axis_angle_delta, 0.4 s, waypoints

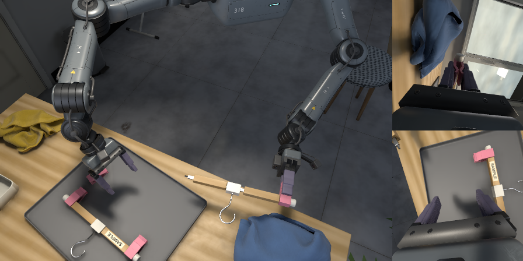R 545 -575 876, 39 32 -86, 64 -77 0, 85. L 707 -118 877, 88 -48 0, 1 3 100, 21. Camera 985 -420 1630, -59 11 -80, 23 97 -3

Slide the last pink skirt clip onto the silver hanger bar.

right position: -11.0 -10.8 -5.0; rotation: -0.03 0.03 -1.00 11.6
left position: 0.0 0.0 0.1; rotation: -0.99 0.10 0.07 0.4; gripper: 0.0
